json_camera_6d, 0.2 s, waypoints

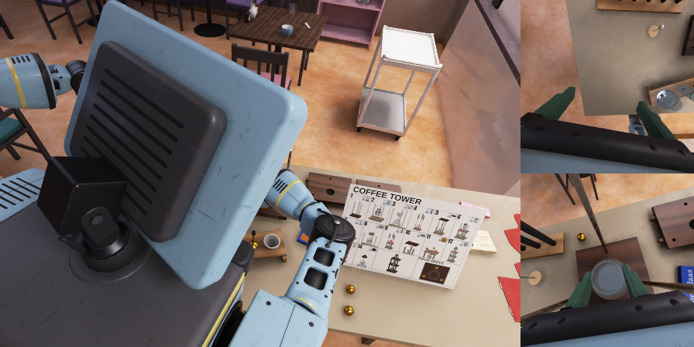R 21 35 1126, 5 15 99, 99 15 -7, 52. L -464 -105 917, -5 67 75, 91 34 -24, 110. Base. Camera 993, 5 -67 -74
{"right": {"position": [0.021, 0.035, 1.126], "rotation": [0.161, -0.978, 0.136, 0.986, 0.152, -0.073], "gripper": 0.052}, "left": {"position": [-0.464, -0.105, 0.917], "rotation": [0.415, -0.665, 0.621, 0.908, 0.340, -0.244], "gripper": 0.110}, "base": [0.000, 0.000, 0.000]}

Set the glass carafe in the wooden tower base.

{"right": {"position": [0.021, 0.035, 1.135], "rotation": [0.160, -0.978, 0.134, 0.986, 0.152, -0.073], "gripper": 0.047}, "left": {"position": [-0.464, -0.105, 0.917], "rotation": [0.415, -0.665, 0.620, 0.908, 0.339, -0.245], "gripper": 0.110}, "base": [0.000, 0.000, 0.000]}
